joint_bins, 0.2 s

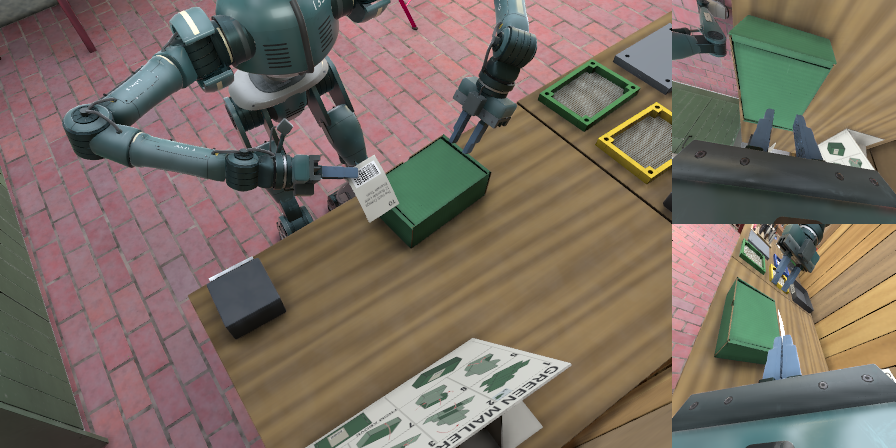R joints 111 60 -115 111 -17 20 50, 502 -98 204, 36 88 -30, 57 4 82, 0. L joints 110 40 -106 80 -53 72 -49, 542 146 171, 4 -47 -88, 99 11 -1, 28. Torso joints 308. Base. Camera 1036 -368 957, -50 21 -84, 51 85 -9

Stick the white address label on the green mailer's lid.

129 95 126 118 134 116 146 0 128 128 128 128 128 128 128 65 128 128 128 128
